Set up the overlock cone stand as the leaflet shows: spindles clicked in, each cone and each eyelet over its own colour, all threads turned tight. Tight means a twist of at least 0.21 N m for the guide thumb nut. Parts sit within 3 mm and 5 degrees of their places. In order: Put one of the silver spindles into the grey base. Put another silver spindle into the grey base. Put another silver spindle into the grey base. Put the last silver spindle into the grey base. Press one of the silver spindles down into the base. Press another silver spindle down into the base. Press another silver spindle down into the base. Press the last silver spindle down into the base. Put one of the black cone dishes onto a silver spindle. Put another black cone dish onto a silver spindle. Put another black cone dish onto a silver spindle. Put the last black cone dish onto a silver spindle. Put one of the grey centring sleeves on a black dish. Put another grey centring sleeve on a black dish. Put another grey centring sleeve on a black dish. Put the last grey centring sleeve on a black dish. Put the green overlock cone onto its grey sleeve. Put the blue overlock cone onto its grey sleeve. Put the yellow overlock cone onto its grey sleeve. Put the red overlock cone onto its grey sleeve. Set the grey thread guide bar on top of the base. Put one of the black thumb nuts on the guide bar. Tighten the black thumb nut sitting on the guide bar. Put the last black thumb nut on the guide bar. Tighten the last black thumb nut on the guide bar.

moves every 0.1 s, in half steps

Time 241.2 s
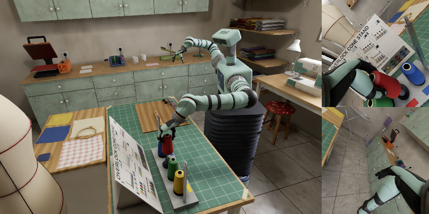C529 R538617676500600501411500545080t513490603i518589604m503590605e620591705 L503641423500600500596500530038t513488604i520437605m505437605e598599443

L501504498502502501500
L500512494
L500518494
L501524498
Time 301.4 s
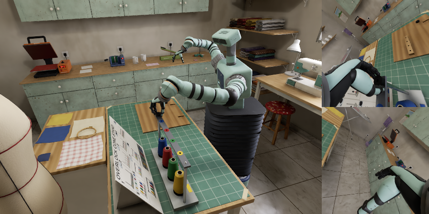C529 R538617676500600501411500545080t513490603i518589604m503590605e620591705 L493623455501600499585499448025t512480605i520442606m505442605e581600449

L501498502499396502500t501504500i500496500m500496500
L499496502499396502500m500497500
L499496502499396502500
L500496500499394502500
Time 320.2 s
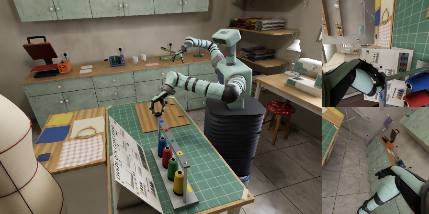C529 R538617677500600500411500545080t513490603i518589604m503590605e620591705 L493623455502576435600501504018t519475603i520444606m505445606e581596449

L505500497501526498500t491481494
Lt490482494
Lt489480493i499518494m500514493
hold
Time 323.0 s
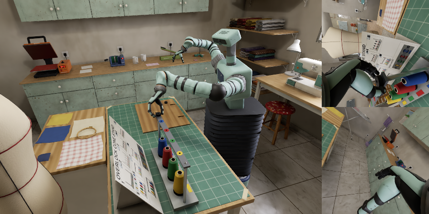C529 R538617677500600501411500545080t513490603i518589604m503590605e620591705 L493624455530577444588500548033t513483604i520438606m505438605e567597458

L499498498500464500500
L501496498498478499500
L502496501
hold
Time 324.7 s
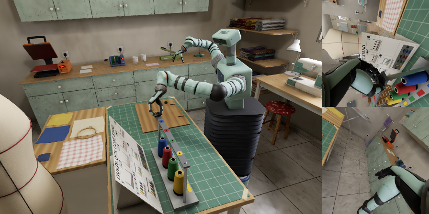C529 R538617677500600500411500545080t513490603i518589604m503590605e620591705 L493623455527577442590500543019t516477604i521444606m504446605e567598458

L506498502500540500500t499480493i497514495m500509496
L505498504500540500500t498482495i498513496m500508497e542496471
L505498504500540500500t496484495i499513496
L506500502500542500500t495485496i499513496m501508496
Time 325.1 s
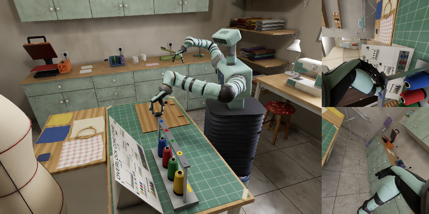C529 R538617677500600500411500545080t513490603i518589604m503590605e620591705 L493623455510576436599500515019t517476604i520444606m504445606e576597452

L507500498500542500500t494486496i498513496
L507500496500538500500
L505500497500524500500t493484495i499514495m500510495
Lt492482494i499516495m500512494
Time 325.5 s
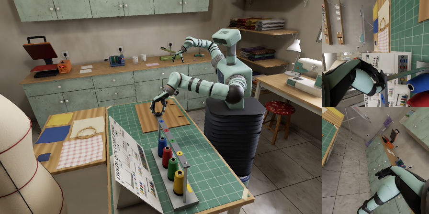C529 R538617677500600500411500545080t513490603i518589604m503590605e620591705 L493623455496576435600500494019t519476603i520444606m505445606e584596448

L503500497t492480493i498517494m500513494
Lt491479492i498518494m500514493
hold
Lt490480493
Li497516494m500513493
L503502497500502500500t489482493i498515495
Lt496487497i499511497m500509496
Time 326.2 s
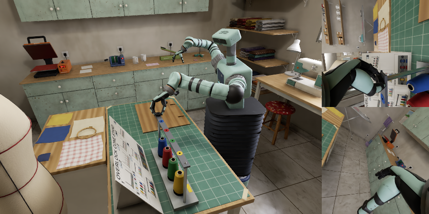C529 R538617677500600500411500545080t513490603i518589604m503590605e620591705 L494623455496576436600500494019t519475603i521443606m505444606e584596448

Lt497496499i500504499m500503499
Lt500501500i500499500m500499500
Lt499501500i500499500m500499500
Lt499502500i500499500m500498499
Lt499503500i500498500m500498499
Lt498506500i500494499m500495499
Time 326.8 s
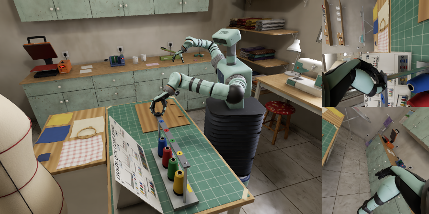C529 R538617677500600500411500545080t513490603i518589604m503590605e620591705 L494623455495576436600500493024t520478603i520441606m505441606e584596448

Lt495507501
Lt494505501
Lt495501501i499500500m501500500
L502496501500498500500i500502500m500501500
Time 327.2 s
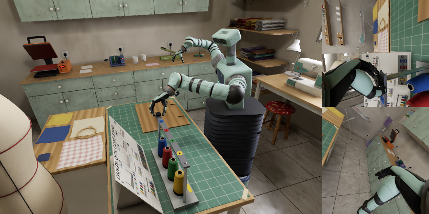C529 R538617677500600500411500545080t513490603i518589604m503590605e620591705 L494624455495576436600500493034t515484604i520436605m505437605e584596448

L500496500500484500500i500502500
L498498499500468500500
L498498501500462500500
L498496501500462500500
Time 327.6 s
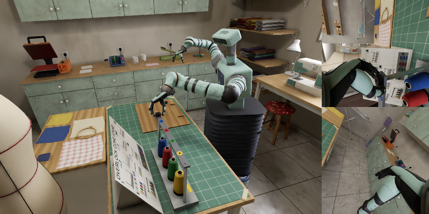C529 R538617677500600501411500545080t513490603i518589604m503590605e620591705 L493624455506577436600500509032t513483604i520438605m505439605e578597451

L498496501499462502500
L498496499499462502500
L499498498500462500500
L498496499500462500500
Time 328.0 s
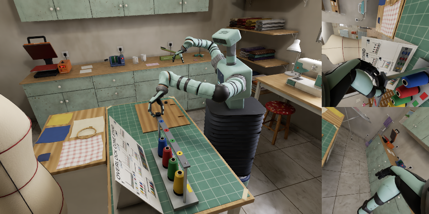C529 R538617677500600501411500545080t513490603i518589604m503590605e620591705 L493624455526577442591500541032t513483604i520438605m505439605e569598456

L498496499498462499500
L499498498498462499500
L499498498500462500500
L499496498499466502500
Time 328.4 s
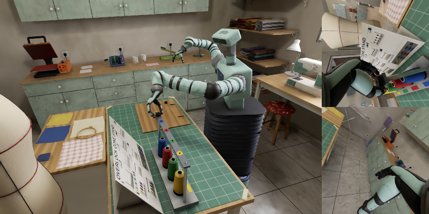C529 R538617677500600501411500545080t513490603i518589604m503590605e620591705 L493624455542577452575500566032t513483604i520438605m505439605e561597464

L501496498499480502500
hold
L504496499500500500500
Lt500498500i500502500m500503500
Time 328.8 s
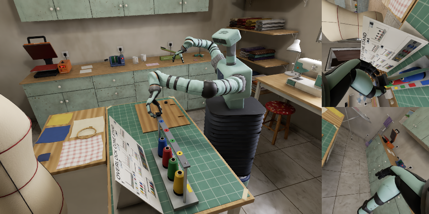C529 R538617677500600500411500545080t513490603i518589604m503590605e620591705 L492623454546577456569500573032t513483604i520438605m505439605e559597466

Lt500496500i500505500m500505500
Lt500496500m500505500
Lt500501500i500505500m500505500
Li500505500m500504500
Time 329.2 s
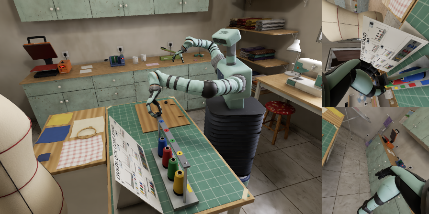C529 R538617677500600500411500545080t513490603i518589604m503590605e620591705 L493623455546577456569500572025t513481605i520443605m505444605e559597466

L502498499t500497500i500501500m500501500
Lt501486497i499504499m500504498
Lt502475493i498509497m500509496
L502498499500502500500t503470488i498513495m500512494
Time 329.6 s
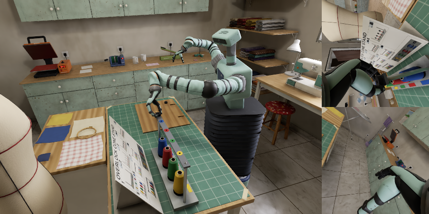C529 R538617677500600500411500545080t513490603i518589604m503590605e620591705 L493623455546577455569500572020t513479604i520446605m505447604e559597466

L502498501500516500500t503472489
L504498501500532500500t503471489i498513496m499512495
L506498502500538500500t503472490
L506498502500538500500t501475491
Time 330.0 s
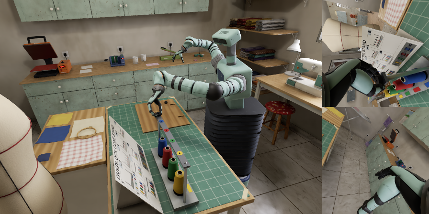C529 R538617677500600500411500545080t513490603i518589604m503590605e620591705 L493623455535577446584501555018t515477604i519444605m504447605e563598461

L504498501500540500500t500478492i499514495m500511495
L504498501500540500500t498481494i500513496m501510495e538496472
L505498504500540500500t497483494i500512496m501509495
L505498504500540500500t495484495i499510497m501508496
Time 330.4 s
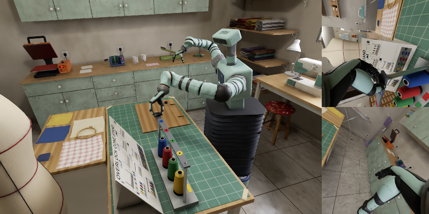C529 R538617676500600500411500545080t513490603i518589604m503590605e620591705 L494623454521576439595501533019t517476604i520443606m505448605e572597454

L505500506500542500500t494485496i499510497m500507497
L504498507500540500500t493485496i499513496
L503496511502526501500t498486496i499514496m500506497
Lt499487496
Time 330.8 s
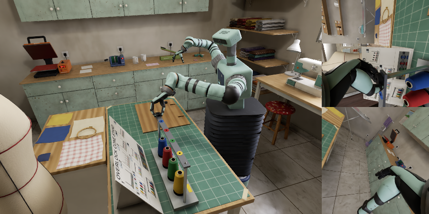C529 R538617676500600501411500545080t513490603i518589604m503590605e620591705 L494624453505576436600501508015t512474604i519444606m505450604e580597450

L502496513501504498500t499488496i500510497m500504498
Lt499489497
hold
Lt499490498i500509498m500503499
hold
Lt499491498
Lt499494498i500507498m500502499
Lt500498499i500503499m500501499
Lt500501500i500499500m500499500
Lt500501500i500499500
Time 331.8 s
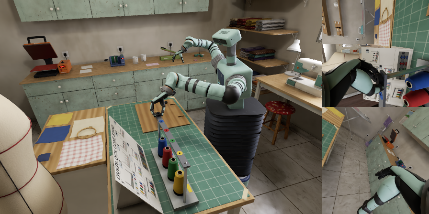C529 R538617676500600501411500545080t513490603i518589604m503590605e620591705 L494624454505576436600500508018t512476604i520441606m504449605e580597450

Lt500502500i500499500m500498500
Lt500502500i500498500m500498500
Lt500505500i500495499m501492499
Lt500506500i500495499m501488499
Lt501505500i500497499m502489499
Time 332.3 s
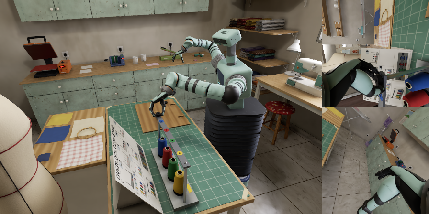C529 R538617676500600501411500545080t513490603i518589604m503590605e620591705 L493624455504577436600500507029t512480604i520437605m505441605e580597450

Li500501500m501495500
Lm500500501
hold
L502496499500498500500
